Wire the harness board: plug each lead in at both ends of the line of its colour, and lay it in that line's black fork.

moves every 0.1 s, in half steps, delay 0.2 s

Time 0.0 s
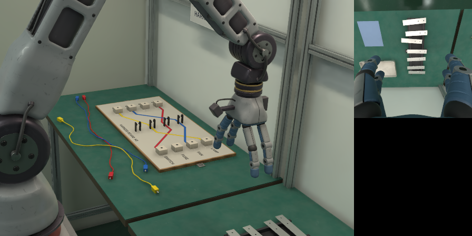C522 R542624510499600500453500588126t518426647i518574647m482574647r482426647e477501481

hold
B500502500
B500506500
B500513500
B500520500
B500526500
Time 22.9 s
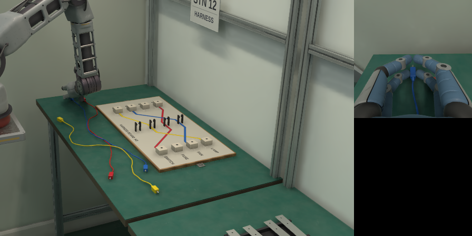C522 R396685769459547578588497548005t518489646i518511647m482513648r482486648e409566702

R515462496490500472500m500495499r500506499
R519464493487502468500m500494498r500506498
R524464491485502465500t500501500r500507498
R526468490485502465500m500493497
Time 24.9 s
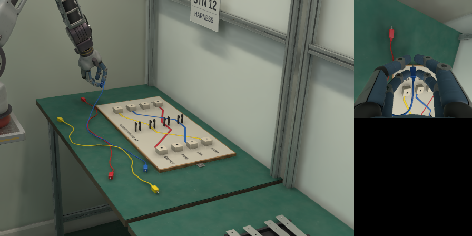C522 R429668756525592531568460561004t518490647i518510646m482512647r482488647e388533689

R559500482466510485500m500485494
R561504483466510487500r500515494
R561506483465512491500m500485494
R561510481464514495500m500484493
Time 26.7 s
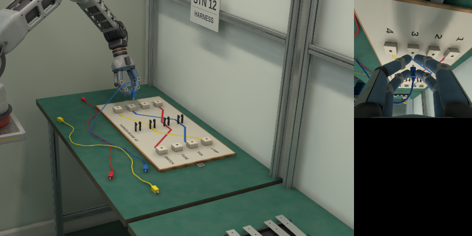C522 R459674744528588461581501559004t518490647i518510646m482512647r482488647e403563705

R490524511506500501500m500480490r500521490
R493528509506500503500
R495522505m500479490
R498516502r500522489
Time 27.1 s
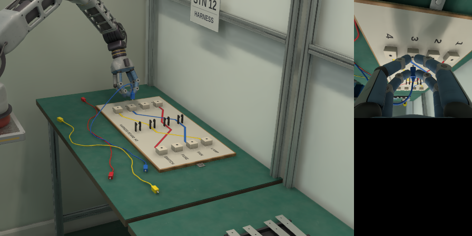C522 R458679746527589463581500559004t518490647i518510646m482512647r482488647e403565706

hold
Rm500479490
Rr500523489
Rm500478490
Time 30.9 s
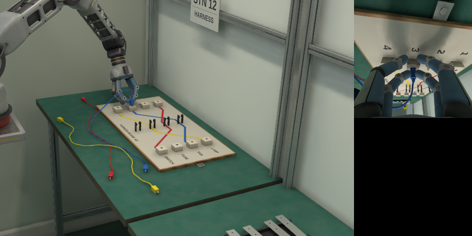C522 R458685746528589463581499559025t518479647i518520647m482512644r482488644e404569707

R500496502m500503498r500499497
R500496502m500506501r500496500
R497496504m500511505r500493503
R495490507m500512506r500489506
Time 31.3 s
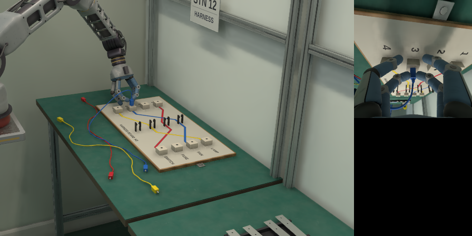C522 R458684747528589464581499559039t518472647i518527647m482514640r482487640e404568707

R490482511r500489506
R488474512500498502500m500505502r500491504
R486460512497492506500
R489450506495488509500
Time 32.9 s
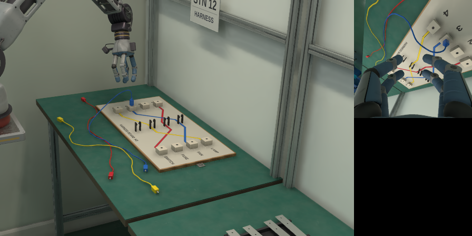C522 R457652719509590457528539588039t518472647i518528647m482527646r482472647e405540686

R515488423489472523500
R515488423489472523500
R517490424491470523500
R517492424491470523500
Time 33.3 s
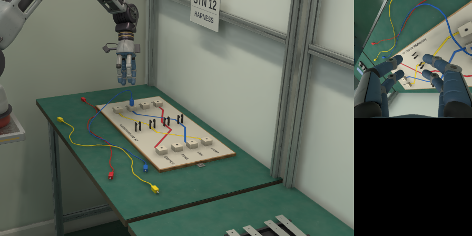C522 R460649704504588453505547588039t518472647i518528647m482527646r482472647e408536679

R518494422489472523500
R517498424489472523500
R517498424489472523500
R517500424491472523500
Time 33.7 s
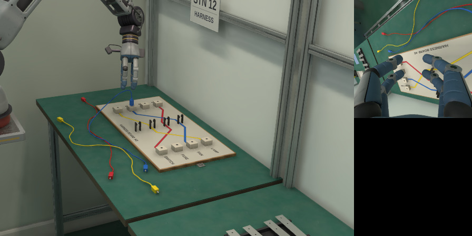C522 R463648687500585447478552583039t518472647i518528647m482527646r482472647e411534672

R519502424491472523500
R517506424489472523500
R519508424489470523500
R519510426491470523500
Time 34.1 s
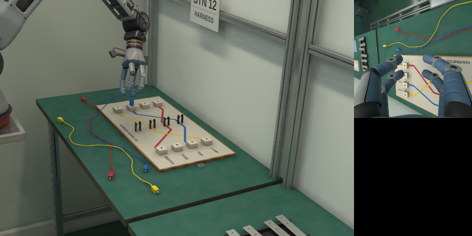C522 R468648668497580440449551570039t518472647i518528647m482527646r482472647e415533666

R519512426491472521500
R519514428489472521500
R519518428489470523500
R518522430491470523500
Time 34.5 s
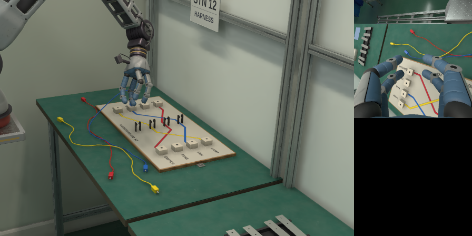C522 R472651652497575434428544553039t518472647i518528647m482527646r482472647e419534661

R518524430491472523500
R518528432489472523500
R518534436489470523500
R517540440491470521500
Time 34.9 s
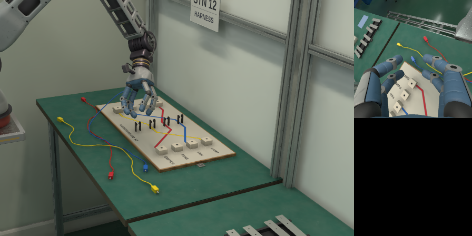C522 R476656637499570428412533533039t518472647i518528647m482527646r482472647e425537657

R516544446491472521500
R513548451491472523500
R511552463491472523500
R510550471491472521500
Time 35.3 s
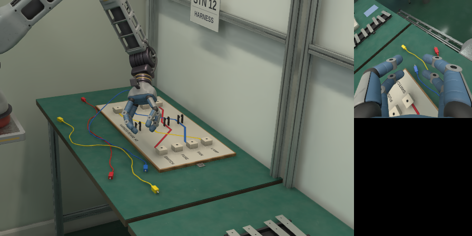C522 R479665625504565424402518511039t518472647i518528647m482527646r482472647e432543654

R507546481491474519500
R504538486493478517500
R503528494496484512500
R503518496497490508500
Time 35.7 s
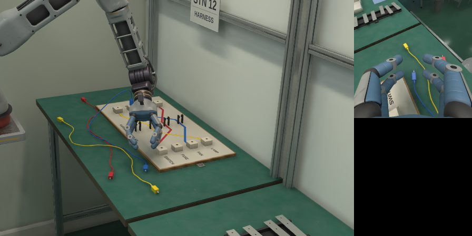C522 R481674620508561421400505493039t518472647i518528647m482527646r482472647e438551655

hold
hold
hold
hold
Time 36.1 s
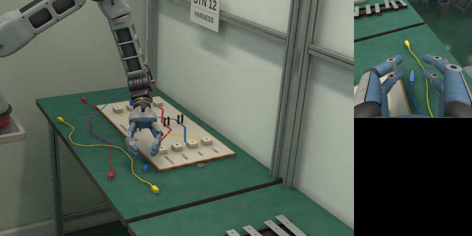C522 R481677619510560421401500487039t518472647i518528647m482527646r482472647e439553655

R500508498506502501500t500502500i500497500m500499500r500502500
R503518496514506502500t500506500i500494500m500495500r500505500
R507528493522510501500r500505500
R507534493526510502500t500505500i500495500m500495500r500505500
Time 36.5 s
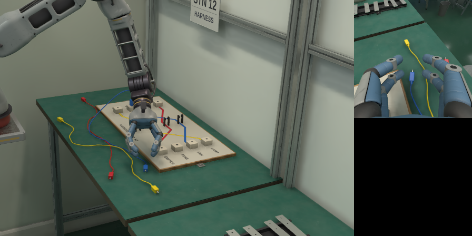C522 R482680619507565425400500490032t518476647i518524647m482525646r482475647e440553654

R505534495520508501500t500503499i500495499m500497499r500504499
R502532498510504501500t500509497i500487496m500488497r500513496
R496528499504502501500t500501500i500499500m500500501r500501500
R490520499t500498501i500503501m500501501r500499501
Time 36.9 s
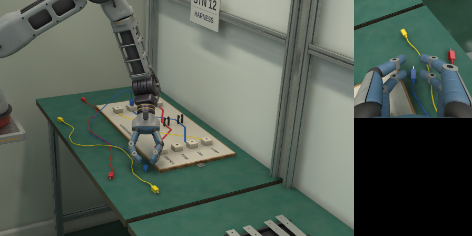C522 R482687618503574433400500495016t518483645i518515645m482517645r482483645e442555649

R484512496
R481508495
R477504493i500501500
R477500493
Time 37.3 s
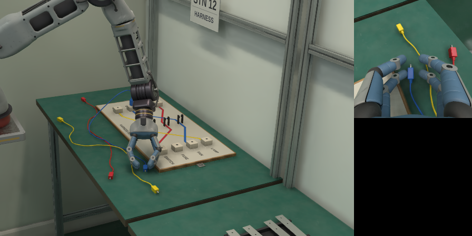C522 R480689617503574433400500495025t518479647i518520647m482520646r482479647e443556649

R481496493
R484490496
R492480501494500499500
R499474504488500500500
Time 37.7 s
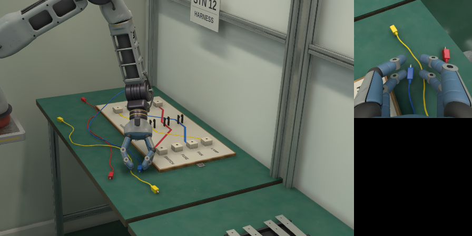C522 R475688616503574433400500495025t518479647i518520647m482520647r482479647e442554649

R503476508478500499500
R503480508470500498500
R502486510472500500500
R503490507480500499500
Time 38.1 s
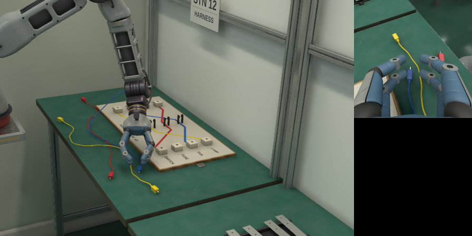C522 R476683618504561421400500495025t518479647i518520647m482520647r482479647e441556655

R499496504
R500498500496500499500
hold
hold
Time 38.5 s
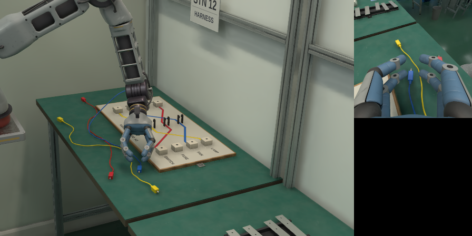C522 R476681618504556417400500495025t518479647i518520647m482520647r482479647e442559658

R502504502496502499500
R505508505490504501500
R509518505486508502500
R509524505484508500500
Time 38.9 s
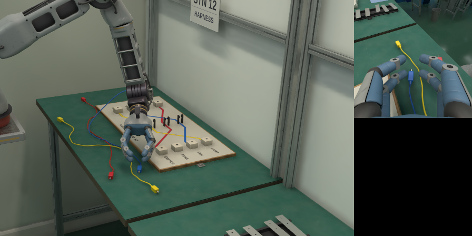C522 R476682619502552414400500497025t518479647i518520647m482520647r482479647e443562659

R505530505488506500500
R503528505492504501500
R502522500496502499500
R500512500
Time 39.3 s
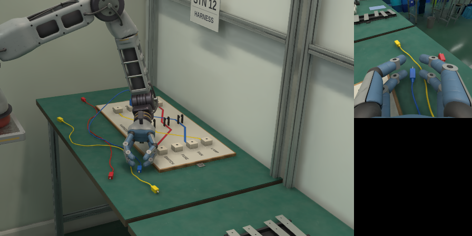C522 R478688619498544410400499502025t518479647i518520647m482520647r482479647e446572662

R500504500
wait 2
Rt500504500i500496500m500497500r500504500
Rt500505500i500495500m500495500r500505500
Rt500505500i500495500r500505500
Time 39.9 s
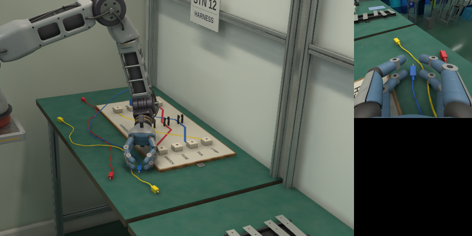C522 R478689619498544410400500502025t518479647i518520647m482521647r482480647e447574662

Rt500505500i500495500m500494500r500505500
Rt500505500i500495500m500494500r500505500
Rt500505500i500495500m500495500r500505500
Rt500505500i500495500m500494500r500503500
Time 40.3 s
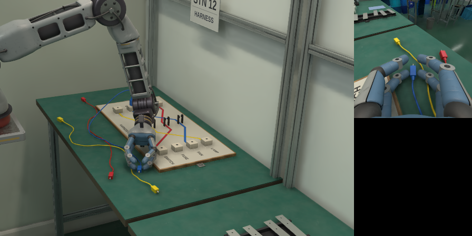C522 R478689619498544410400500502013t518486647i518515647m482516647r482485647e447574662

Rt500505500i500495500m500499500r500501500
Rt500505500i500494500m500500499r500500499
Rt500505500i500494500m500500499
Rt500505497i500492496m500488495r500512495
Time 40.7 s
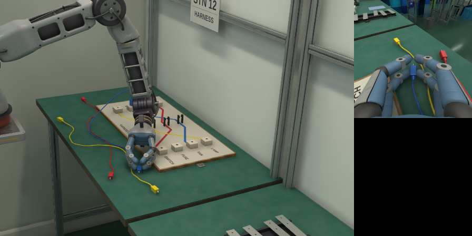C522 R478689619498544410400500502001t518492647i518509647m482514648r482486648e447574662

Rt500512492i500481488m500476489r500524489
Rt500507495i500489493m500484494r500515494
Rt500501499i500498498m500493498r500507498
Ri500499499
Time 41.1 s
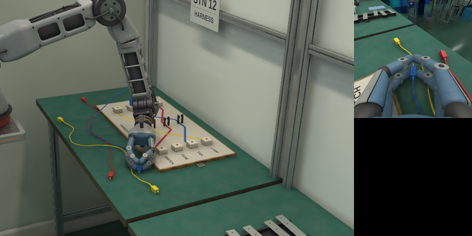C522 R478689619498544410400500502000t518494645i518505645m482512646r482488646e447574662

R500498500t500499500i500499499r500506498
R500494500t500498500i500501500m500494498r500505498
R500486500502498498500t500497501i500503501m500496500r500504500
R502478500507494495500t500497501i500504501m500497500r500503500
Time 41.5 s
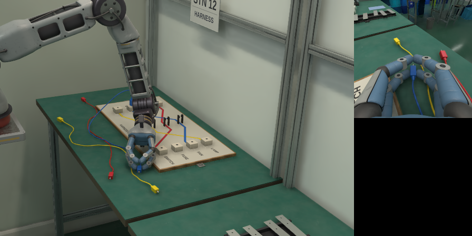C522 R478689619498544410400500502000t518493646i518507645m482513647r482487647e447573662

R506472501511490492500t500498501i500502501m500496499r500504499
R506468501518488490500m500495498
R508466503522486487500r500505498
R507466505526486486500m500494498r500506498
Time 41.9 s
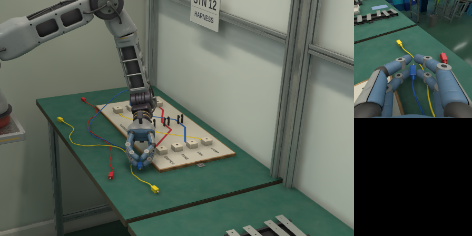C522 R479683620507551415400505495004t518490647i518510647m482513648r482487648e443563660

R509468507531486484500m500493498r500507498
R511470506533488485500
R515472508535490485500m500492497r500508497
R517474509534490487500
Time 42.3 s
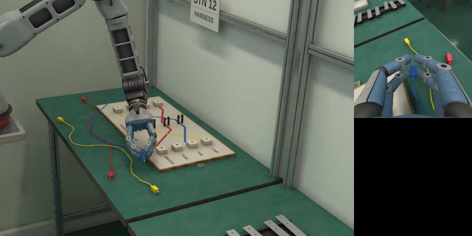C522 R481677621522567429403519488004t518490647i518510647m482513648r482487648e436547654

R517476511534492487500m500491496r500509497
R518480513534494487500
R522480513536494489500m500490496r500510496
R524482514536494491500
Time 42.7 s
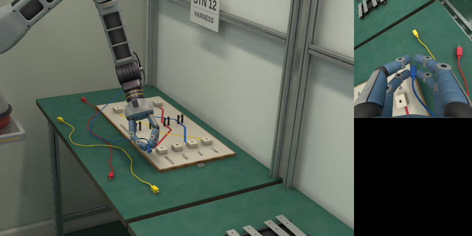C522 R485673623532578446406531488004t518490647i518510647m482513648r482487648e429536645

R524484516536494491500m500489496r500511496
R526486518537494493500r500511496
R530486519539494496500m500488495r500512495
R533488521539492498500
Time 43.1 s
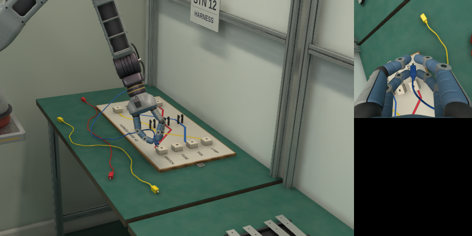C522 R490670628540587470409540493004t518490647i518510647m482513647r482487647e425530637

R535490523536492499500m500487495r500513495
R537492524536492501500
R539494524536490505500r500513495
R539496526535488507500m500486494r500514494
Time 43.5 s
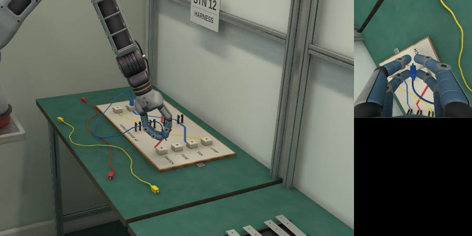C522 R497667633542591497409542500004t518490647i518510647m482513647r482488647e425529629

R540496528535486511500
R544498529532484513500m500485494r500515494
R546500531530482515500
R546504533526480518500m500484493
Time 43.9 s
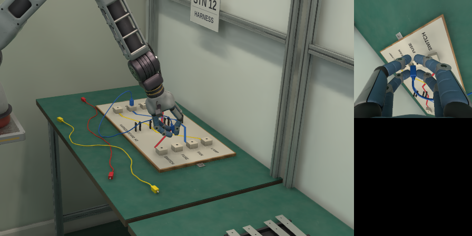C522 R507667640534590527406535501004t518490647i518510647m482513647r482488647e431534623

R546506533521476519500r500516494
R546508533517474521500m500483493r500516493
R546510533513474522500r500517493
R542512530507472523500m500482493
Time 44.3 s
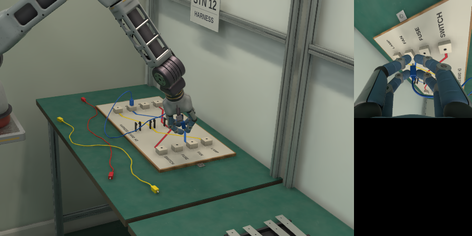C522 R517668648515588546403522489004t518490647i518510647m482513647r482488647e441546621

R535514525501474522500m500482492
R527514520497478520500r500518492
R518510513494484515500m500481492
R511508506494490511500m500481491
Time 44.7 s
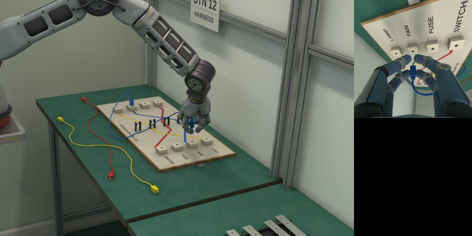C522 R524671654491587548404506471004t518490647i518510647m482512647r482488647e451563624

R504504503497494506500r500519492
R502502500m500480491
Rr500520491
hold
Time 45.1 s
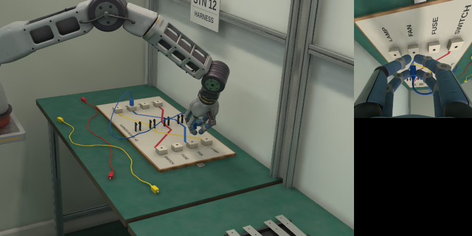C522 R525672655484588544406500466004t518490647i518510647m482512647r482488647e454569625

Rm500479490
Rr500521490
hold
R500500502m500478490
Rr500522490
R500500502m500478489
Rm500477489r500523489
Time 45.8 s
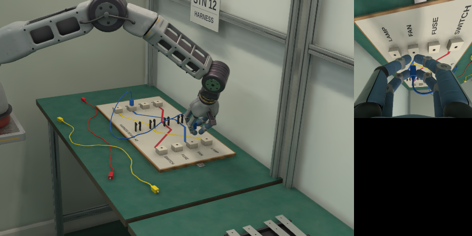C522 R525672655484588545406500466004t518490647i518510647m482512647r482488647e454569625

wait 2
R500508500m500476489
R498518500m500476488r500524488
R496532501
R494538501m500475488r500525488
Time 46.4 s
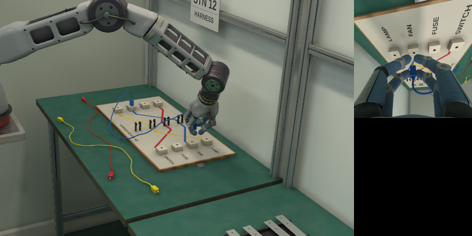C522 R525674655484588545406500466004t518490647i518510647m482512647r482488647e454570625

R496536499
R498524500m500475487
R500512500r500526487
Rm500474487
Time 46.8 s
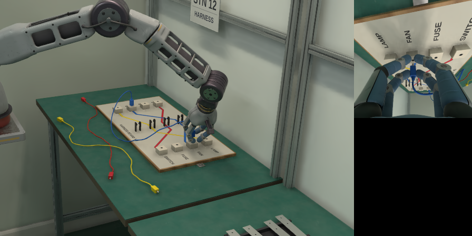C522 R524681655484588545406500466004t518490647i518510647m482512647r482488647e455574625

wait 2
Rm500473486r500527486
R500504500
R500506500
R500510500r500528486
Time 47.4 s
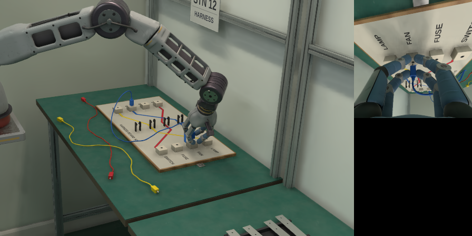C522 R524682655484588545406500466004t518490647i518510647m482512647r482488647e456574625

R500510500m500472485
R500512500r500528485
R500514502
R500516502r500529485
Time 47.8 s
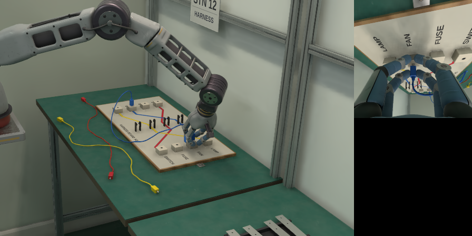C522 R524683655484588545406500466004t518490647i518510647m482512647r482488647e456575625

R498518502m500471485r500529485
R497520504
R497524504m500471485
R497526504r500530484
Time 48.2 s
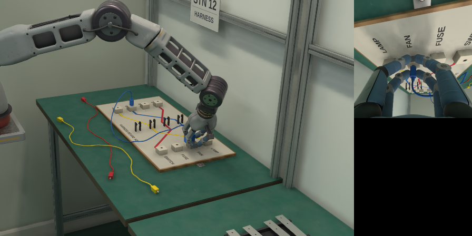C522 R524684655484588545406500466004t518490647i518510647m482512646r482488647e456576625

R495530503
R495534505
R495532505m500470485r500530484
R500500500498500500500
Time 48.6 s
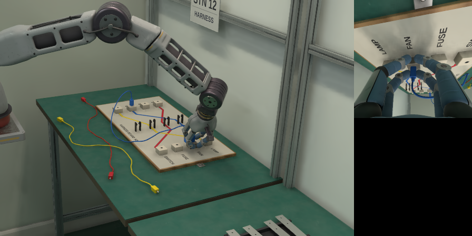C522 R524686655484587546406501466004t518490647i518510647m482513646r482489646e457578625

Rm500468485
Rr500530485
Rm500467484
hold
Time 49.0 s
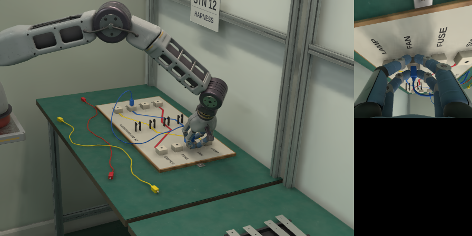C522 R524685655484588546406500466004t518490647i518510647m482513647r482489647e457577625

Rr500530484
R498504502498500500500m500466483
R498498502m500466482
R498496502
Rm500466481r500531483
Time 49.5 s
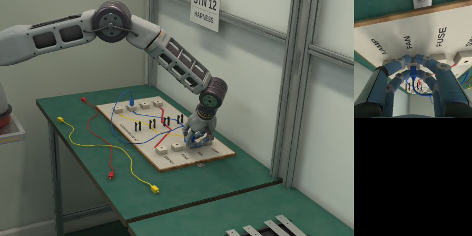C522 R524685655484588545406500466004t518490647i518510647m482512648r482488647e456576625

hold
Rr500532482
Rm500466480
Rt500498500i500503500m500468481r500530482
R500500502t500494500i500506500m500472482r500526483
R500502502t500491500i500509500m500476483r500522484
Rt500489500i500511500m500481485r500517486
